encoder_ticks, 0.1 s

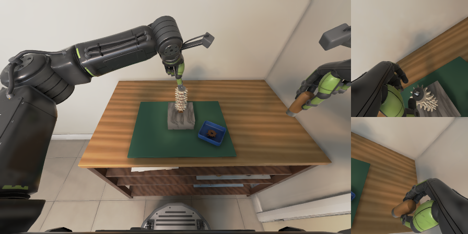R joints 133 82 -97 129 -98 100 -114, 370 -360 1110, 0 1 -100, 91 -41 0, 19, tips 15 28 124, 25 64 126, 5 60 124, -10 43 56, -22 42 51. L joints 98 17 -82 89 64 -82 75, 554 -23 1050, 0 -13 -99, -100 0 0, 21, tips 17 -22 107, 17 -72 108, 6 -44 74, -10 -41 66, -22 -39 60. Torso joints 383. Base. Head 0 49. Camera 101 -3 1349, 66 0 -75, 0 -100 0
3556,2981,947,3514,931,3185,748,19,15,28,124,25,64,126,5,60,124,-10,43,56,-22,42,51,3167,2236,1110,3058,2780,1114,2903,21,17,-22,107,17,-72,108,6,-44,74,-10,-41,66,-22,-39,60,383,0,0,2048,2047,2601

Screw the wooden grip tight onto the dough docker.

3557,2977,947,3514,932,3187,751,4,19,50,117,21,47,119,5,56,122,-10,43,56,-22,42,50,3186,2290,1130,3107,2805,1081,2884,41,16,-7,121,16,-86,123,6,-44,74,-10,-41,66,-21,-39,60,383,0,0,2048,2048,2600
